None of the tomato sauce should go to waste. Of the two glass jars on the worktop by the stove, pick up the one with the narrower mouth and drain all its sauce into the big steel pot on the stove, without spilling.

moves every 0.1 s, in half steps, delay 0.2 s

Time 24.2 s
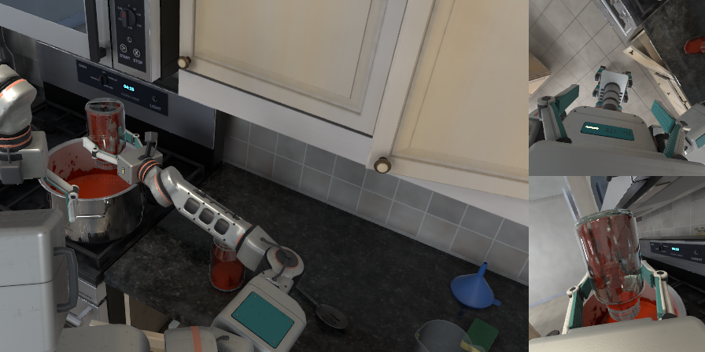C538 R416719563428499569569507572095e531738471 L409688446500600500598500518144e336651414

hold
hold
hold
hold
hold
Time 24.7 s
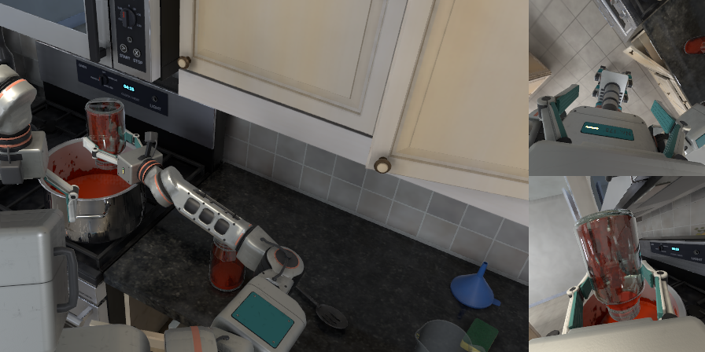C538 R416719563428499569569507572095e531738471 L409688446500600500598500518144e336651414

hold
hold
hold
hold
hold
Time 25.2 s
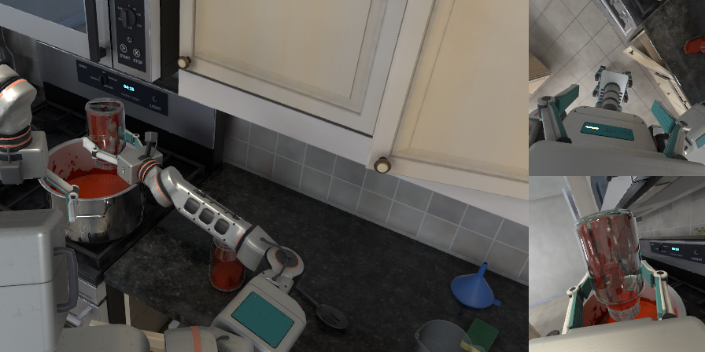C538 R416719563428499569569507572095e531738471 L409688446500600500598500518144e336651414

hold
hold
hold
hold
hold
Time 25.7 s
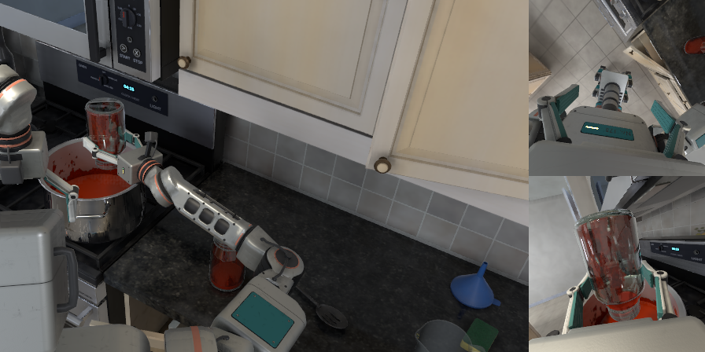C538 R416719563428499569569507572095e531738471 L409688446500600500598500518144e336651414

hold
hold
hold
hold
hold
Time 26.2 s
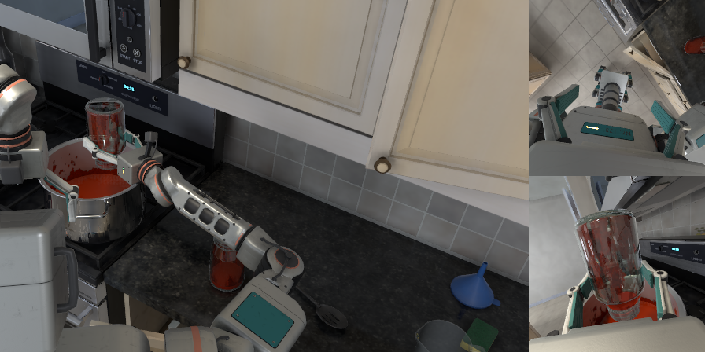C538 R416719563428499569569507572095e531738471 L409688446500600500598500518144e336651414

hold
hold
hold
hold
hold
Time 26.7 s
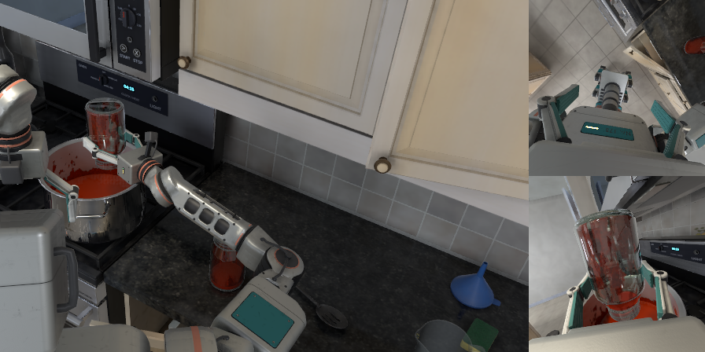C538 R416719563428499569569507572095e531738471 L409688446500600500598500518144e336651414

hold
hold
hold
hold
hold
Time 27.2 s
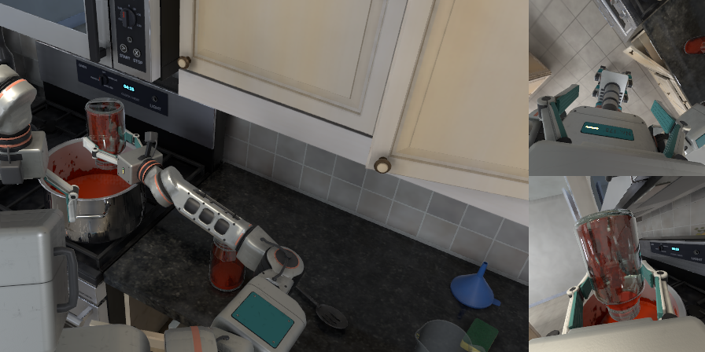C538 R416719563428499569569507572095e531738471 L409688446500600500598500518144e336651414

hold
hold
hold
hold
hold
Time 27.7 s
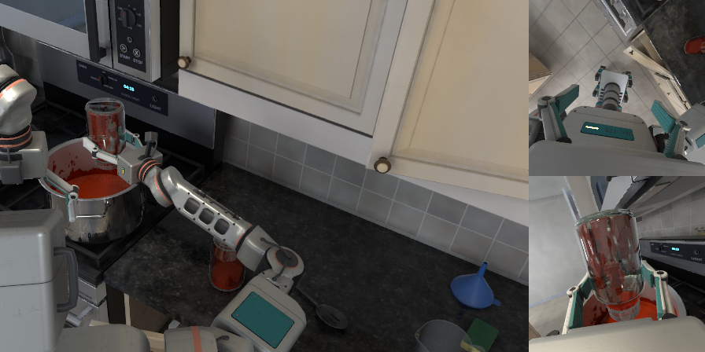C538 R416719563428499569569507572095e531738471 L409688446500600500598500518144e336651414

hold
hold
hold
hold
hold
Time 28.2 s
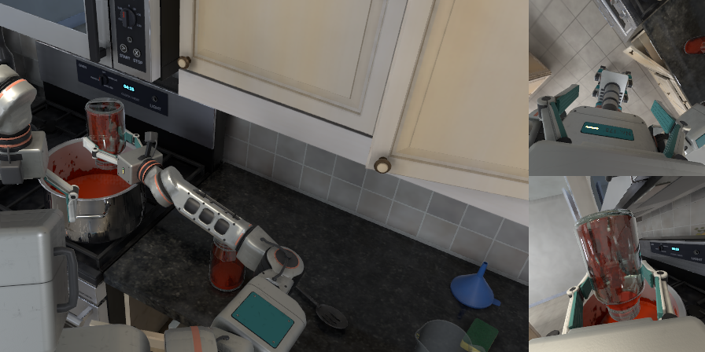C538 R416719563428499569569507572095e531738471 L409688446500600500598500518144e336651414

hold
hold
hold
hold
hold
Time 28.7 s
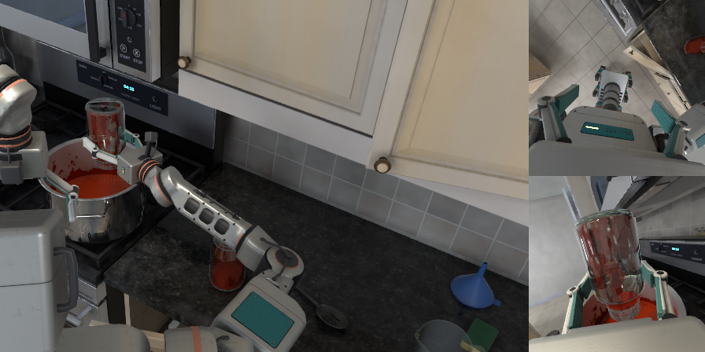C538 R416719563428499569569507572095e531738471 L409688446500600500598500518144e336651414

hold
hold
hold
hold
hold
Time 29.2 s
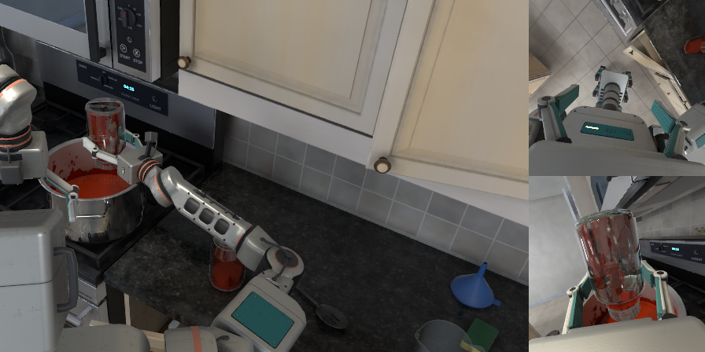C538 R416719563428499569569507572095e531738471 L409688446500600500598500518144e336651414

hold
hold
hold
hold
hold
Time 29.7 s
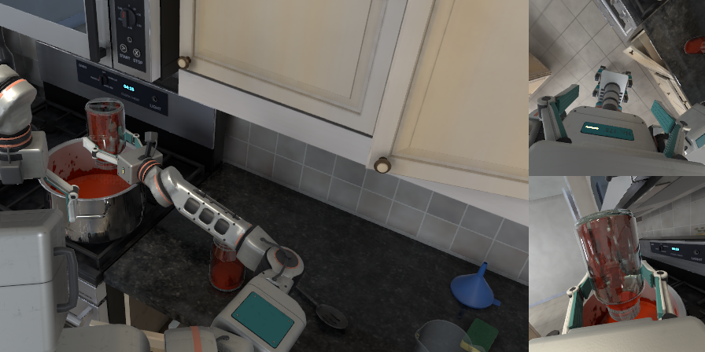C538 R416719563428499569569507572095e531738471 L409688446500600500598500518144e336651414

hold
hold
hold
hold
hold
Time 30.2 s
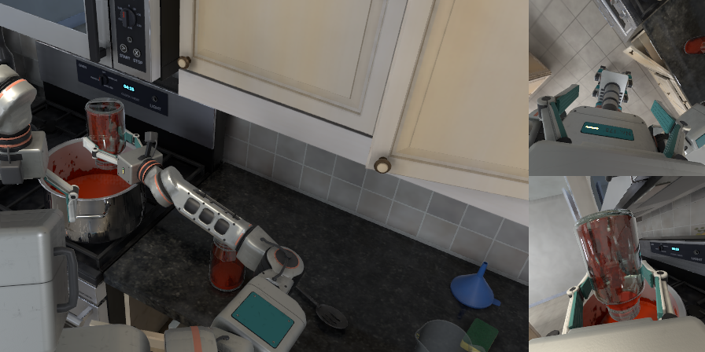C538 R416719563428499569569507572095e531738471 L409688446500600500598500518144e336651414

hold
hold
hold
hold
hold
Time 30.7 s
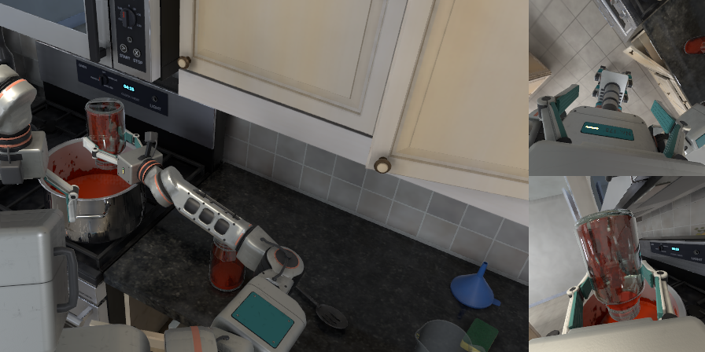C538 R416719563428499569569507572095e531738471 L409688446500600500598500518144e336651414

hold
hold
hold
hold
hold
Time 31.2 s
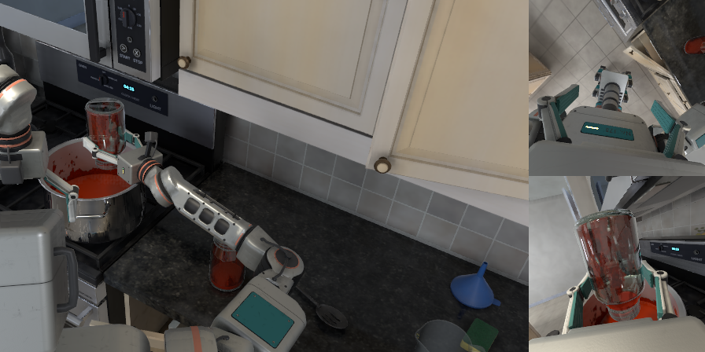C538 R416719563428499569569507572095e531738471 L409688446500600500598500518144e336651414

hold
hold
hold
hold
hold
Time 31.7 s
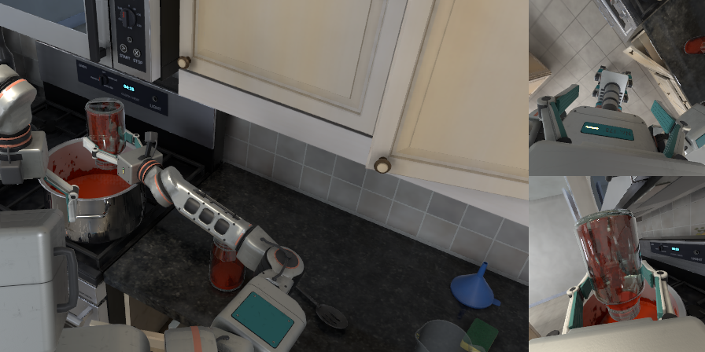C538 R416719563428499569569507572095e531738471 L409688446500600500598500518144e336651414

hold
hold
hold
hold
hold
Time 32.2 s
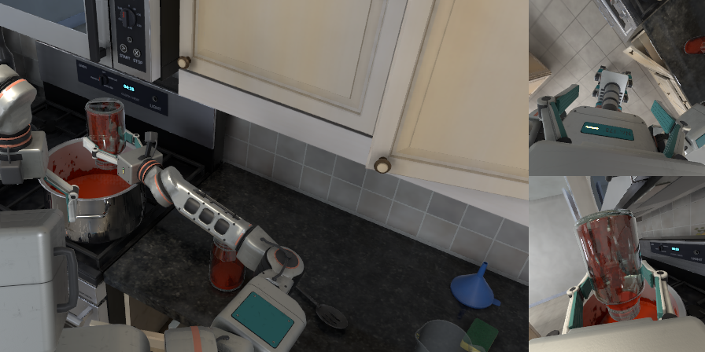C538 R416719563428499569569507572095e531738471 L409688446500600500598500518144e336651414

hold
hold
hold
hold
hold
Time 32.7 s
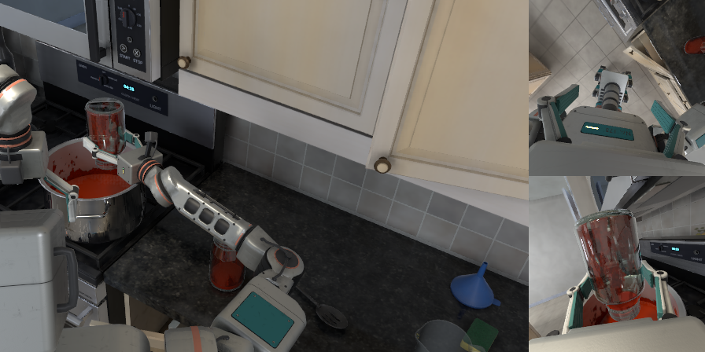C538 R416719563428499569569507572095e531738471 L409688446500600500598500518144e336651414

hold
hold
R502498500499500504500
R502498502497500505500
R504500509490500510500
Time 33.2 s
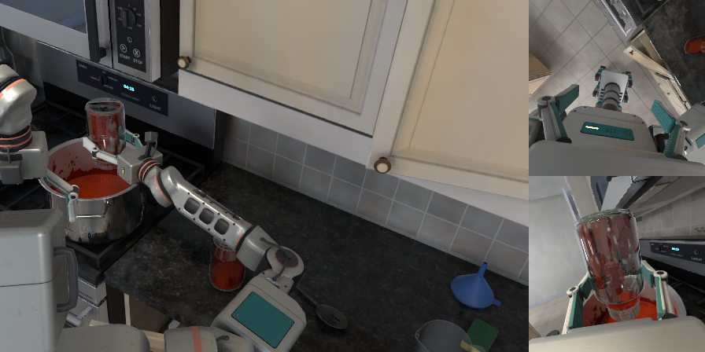C538 R416719563428499569569507572095e531738471 L409688446500600500598500518144e336651414

R505500513485500515500
R507500516480500520500
R507498518477500522500
R508498520477500524500
R508496520475500523500
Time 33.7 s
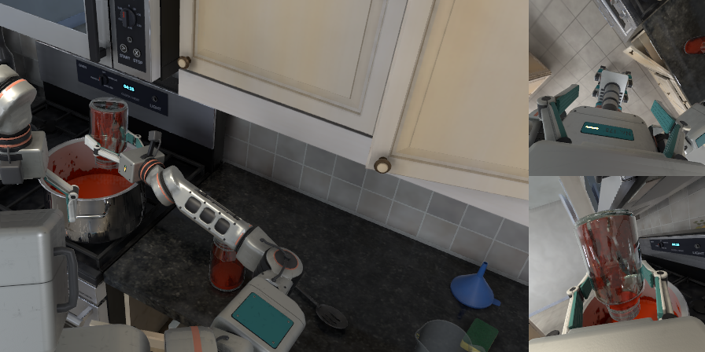C538 R417720565428499569568517571095e531739471 L409688446500600500598500518144e336651414

R508496520474500525500
R508494520474500525500
R508494520474500525500
R508494520475500523500
R509494518475500523500
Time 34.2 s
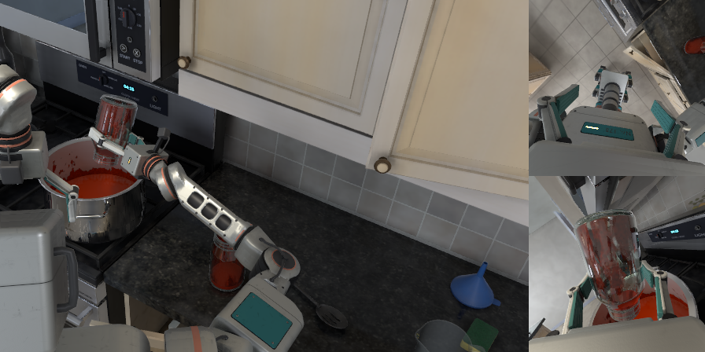C538 R419719569428499569563540566095e529739472 L409688446500600500598500518144e336651414

R507492516478500520500
R506494511482500517500
R503494507489500512500
hold
hold
